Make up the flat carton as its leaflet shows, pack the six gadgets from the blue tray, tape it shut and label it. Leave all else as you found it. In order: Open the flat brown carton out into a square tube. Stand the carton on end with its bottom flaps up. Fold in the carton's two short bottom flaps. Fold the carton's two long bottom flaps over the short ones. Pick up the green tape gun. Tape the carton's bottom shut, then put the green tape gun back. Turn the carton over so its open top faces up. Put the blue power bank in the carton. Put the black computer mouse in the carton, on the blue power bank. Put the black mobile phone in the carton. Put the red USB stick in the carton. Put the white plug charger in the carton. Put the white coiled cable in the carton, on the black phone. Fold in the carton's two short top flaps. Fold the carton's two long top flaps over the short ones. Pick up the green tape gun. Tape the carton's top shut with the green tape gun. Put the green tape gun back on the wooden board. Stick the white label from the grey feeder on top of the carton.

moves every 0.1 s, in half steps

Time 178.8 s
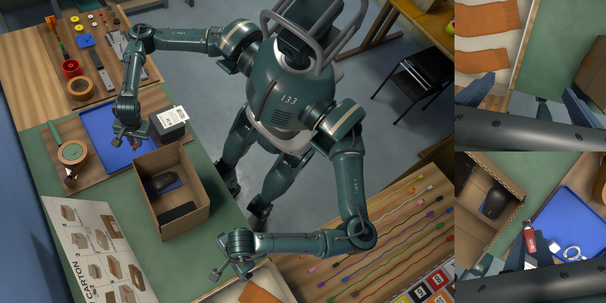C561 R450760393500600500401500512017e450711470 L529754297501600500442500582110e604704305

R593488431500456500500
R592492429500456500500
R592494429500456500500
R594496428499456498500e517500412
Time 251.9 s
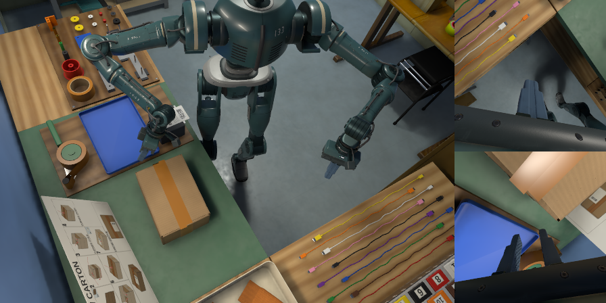C561 R453783394460587472501470405030e416712451 L612751368489595471407500537000e661709445

R627488462469472497500e540546432
R627490462463478493500e544554437
R628490464459480488500e553554438
R630488464455480485500
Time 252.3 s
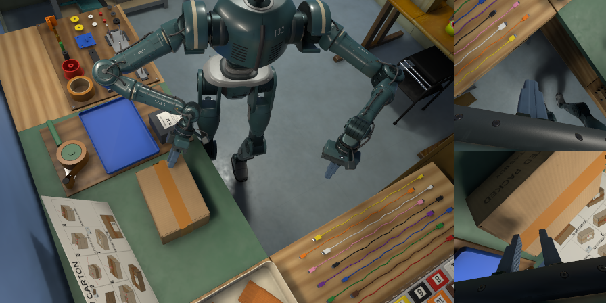C561 R480781386470577443515445418030e425723436 L612751368489595471407500537000e661709445

R630484464455480485500
R626486465455480485500
R614492468456482481500
R597498474455484475500
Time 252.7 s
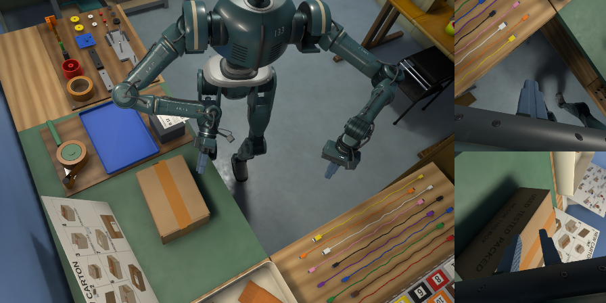C561 R505778379485559420518422440030e439736427 L612751368489595471407500537000e661709445

R572508482455486468500e530538501 L500500500
R551514486458490465500
R525510492475494475500
R507504497
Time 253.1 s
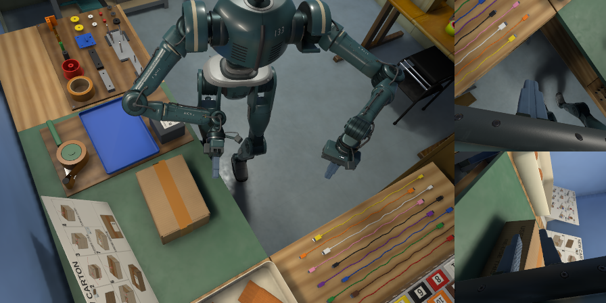C561 R519780375503532405502405468030e444743428 L612751368489595471407500537000e661709445

hold
hold
hold
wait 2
R499502498
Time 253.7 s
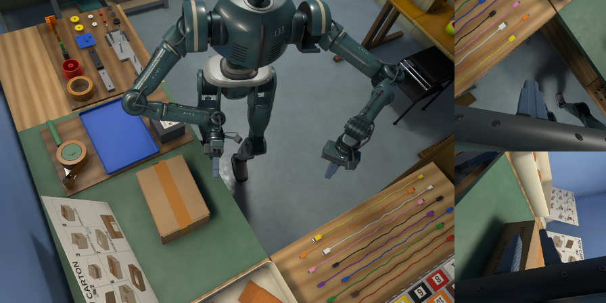C561 R519780375503531405501405469030e444743428 L612751368489595471407500537000e661709446

hold
hold
hold
B500501498
B499504492
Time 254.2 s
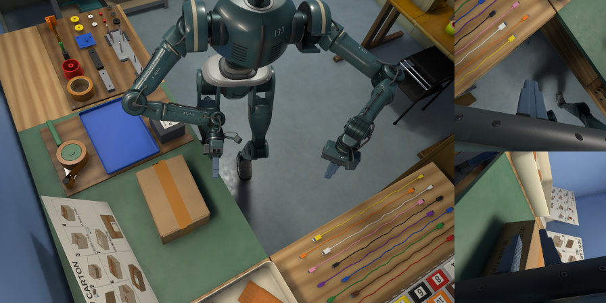C561 R519780375503531405501405469030e444743428 L612751368489595471407500537000e661709445

B497508483
B495512473
B494516464
L500500500 B493520455
